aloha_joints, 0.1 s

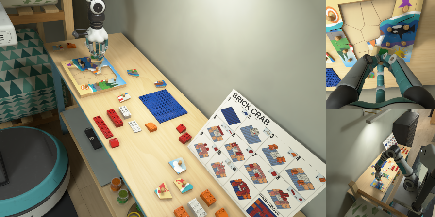R joints 8 33 120 3 26 -40, 515 -35 103, 1 0 -100, 87 49 1, 8, tips 0 -9 148, 10 -2 147, 7 11 147, -9 12 148, -12 -3 146. Torso joints 715. Base. Camera 71 -1067 792, 51 55 -67, 81 -56 16
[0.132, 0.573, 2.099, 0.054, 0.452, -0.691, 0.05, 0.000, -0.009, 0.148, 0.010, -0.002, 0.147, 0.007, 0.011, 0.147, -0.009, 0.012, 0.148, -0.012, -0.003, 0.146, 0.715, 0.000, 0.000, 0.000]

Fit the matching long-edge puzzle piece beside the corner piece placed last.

[0.233, 0.535, 2.178, 0.047, 0.420, -0.996, 0.00, 0.000, 0.004, 0.141, -0.007, 0.002, 0.137, -0.003, -0.003, 0.137, 0.003, -0.003, 0.137, 0.003, 0.001, 0.137, 0.715, 0.000, 0.000, 0.000]
